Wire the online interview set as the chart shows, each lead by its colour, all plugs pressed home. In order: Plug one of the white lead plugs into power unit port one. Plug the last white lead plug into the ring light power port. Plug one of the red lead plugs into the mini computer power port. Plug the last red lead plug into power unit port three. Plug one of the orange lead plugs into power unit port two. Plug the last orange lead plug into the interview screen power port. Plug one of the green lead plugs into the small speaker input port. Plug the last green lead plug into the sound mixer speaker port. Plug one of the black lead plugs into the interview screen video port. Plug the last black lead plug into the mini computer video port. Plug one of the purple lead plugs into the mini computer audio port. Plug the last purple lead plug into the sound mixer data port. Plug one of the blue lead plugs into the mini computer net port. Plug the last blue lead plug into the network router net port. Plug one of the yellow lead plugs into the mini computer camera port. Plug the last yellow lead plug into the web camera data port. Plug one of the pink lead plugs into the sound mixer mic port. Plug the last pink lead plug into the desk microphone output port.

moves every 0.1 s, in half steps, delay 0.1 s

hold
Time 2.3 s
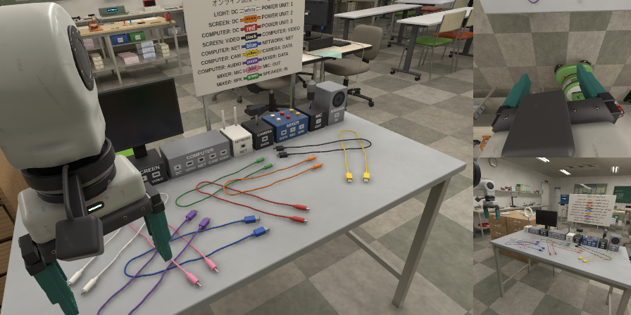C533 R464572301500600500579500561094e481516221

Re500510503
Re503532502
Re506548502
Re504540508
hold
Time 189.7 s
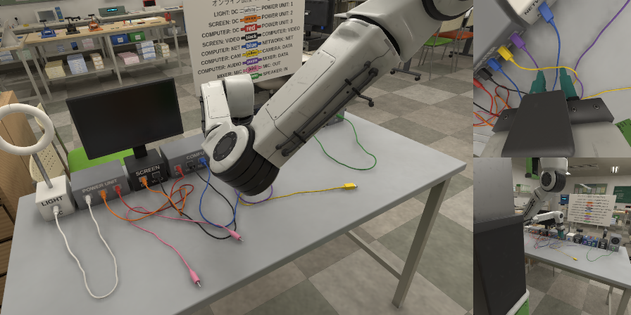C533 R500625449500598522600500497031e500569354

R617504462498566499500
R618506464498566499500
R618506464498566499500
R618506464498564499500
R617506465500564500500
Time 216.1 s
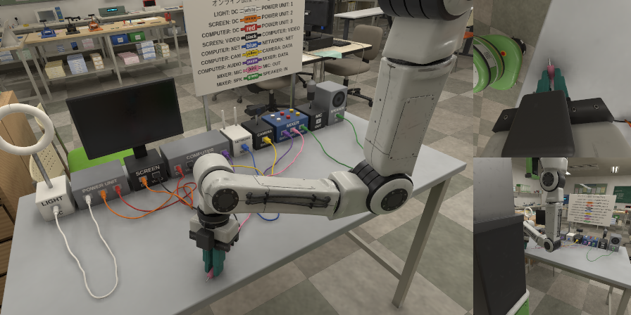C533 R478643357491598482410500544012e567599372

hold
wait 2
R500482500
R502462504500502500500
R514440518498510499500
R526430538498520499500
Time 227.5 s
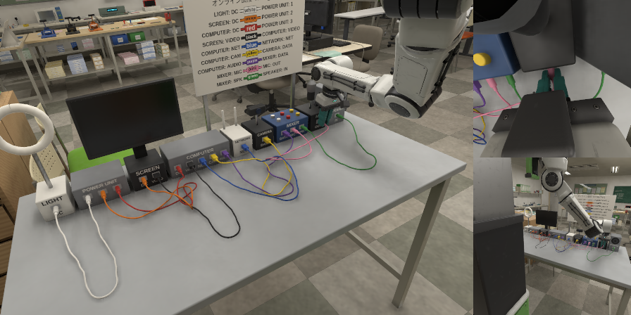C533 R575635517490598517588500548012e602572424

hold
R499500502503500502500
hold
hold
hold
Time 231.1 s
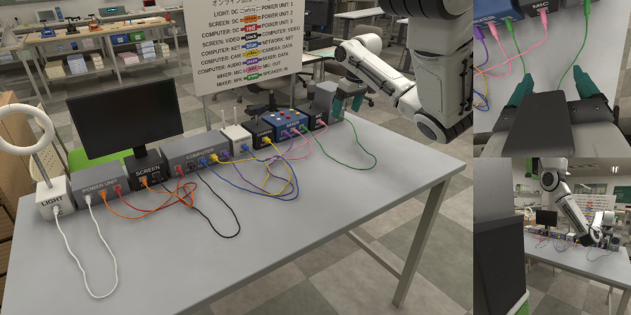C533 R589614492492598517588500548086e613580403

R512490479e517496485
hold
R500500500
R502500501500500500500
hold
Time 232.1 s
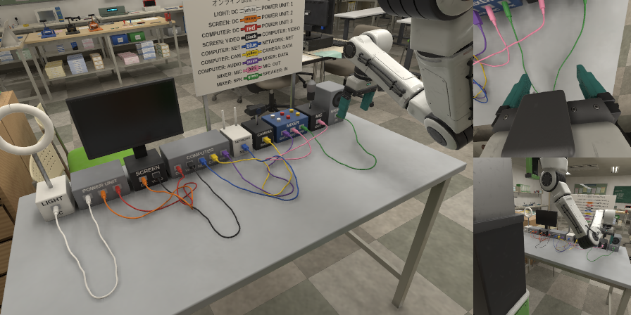C533 R592611487492598516588500548094e615580398

hold
hold
hold
hold
hold
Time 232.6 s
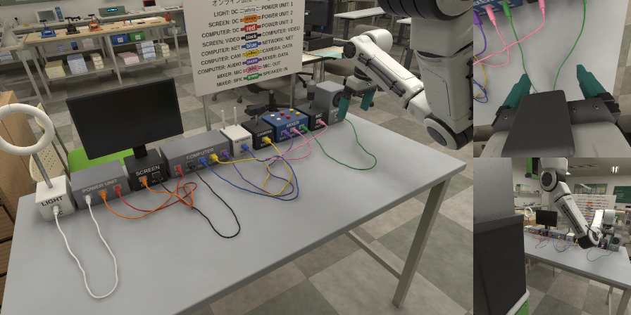C533 R592611487492598516588500548094e615580398

done
